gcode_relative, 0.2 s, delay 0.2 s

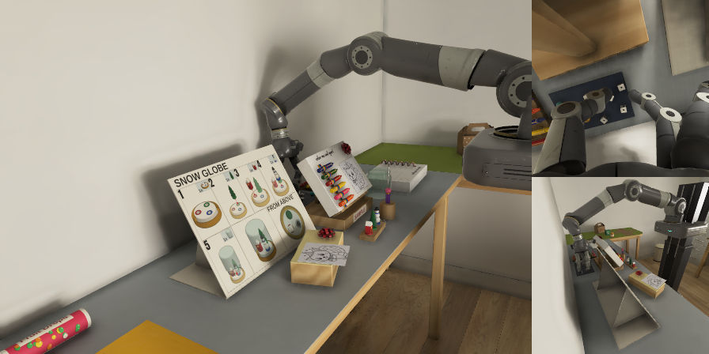R 743 -64 85, -18 6 -98, 35 93 0, 27, tips 0 -26 176, 30 125 157, 0 24 178, -30 125 157. Camera 4 1113 518, 56 -79 -27, -82 -56 -6

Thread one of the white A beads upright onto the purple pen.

G91 G1 X0.0 Y0.0 Z0.0 A0.0 B0.0 C0.0 S27.5
